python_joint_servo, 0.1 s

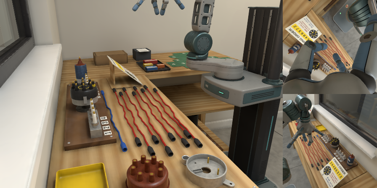R joints 50 -44 -14 79 0 116 -96, 379 -150 1238, 0 0 -100, 0 100 0, 32, tips 0 -24 158, 124 0 138, 0 27 158, -124 0 138. Torso joints 569. Base. Camera 920 926 1283, -35 -86 -36, -92 39 -2
arm.servo_j([0.868, -0.760, -0.250, 1.374, 0.000, 2.018, -1.679])
arm.gripper.move(0.032)
arm.move_thumb(0.000, -0.024, 0.158)
arm.move_index(0.124, 0.000, 0.138)
arm.move_middle(0.000, 0.027, 0.158)
arm.move_ring(-0.124, 0.000, 0.138)
torso.move(0.569)
base.move(0.000, 0.000, 0.000)

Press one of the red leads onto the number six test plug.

arm.servo_j([0.868, -0.761, -0.253, 1.383, 0.000, 2.011, -1.679])
arm.gripper.move(0.023)
arm.move_thumb(0.000, -0.020, 0.158)
arm.move_middle(0.000, 0.021, 0.158)
torso.move(0.573)
